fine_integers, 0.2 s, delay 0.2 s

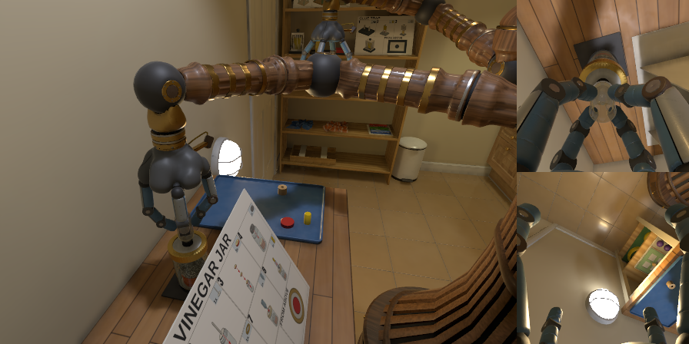R 686 -322 360, 0 0 -100, 0 100 0, 195, tips 0 -110 179, 109 0 179, 0 109 179, -109 0 179. L 682 577 193, 1 1 -100, -69 -72 -1, 26, tips 0 23 177, 23 -1 177, -1 -23 177, -23 0 177. Base. Camera 299 912 586, 44 -75 -50, -87 -50 -2
68592,-32240,35969,-14,-31410,-55,19540,0,-10962,17891,10938,2,17899,1,10943,17897,-10941,2,17898,68223,57694,19260,-29071,11665,-43,2623,0,2264,17704,2287,-76,17683,-57,-2319,17726,-2298,38,17729,0,0,0

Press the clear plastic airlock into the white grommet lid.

68766,-32052,35938,-9,-31392,-40,19540,0,-10955,17894,10935,2,17900,1,10935,17900,-10935,2,17900,68299,57806,18329,-29127,11691,6,1121,0,-75,16264,-1119,33,15485,-132,1086,15458,1187,-41,15451,5,-3,5
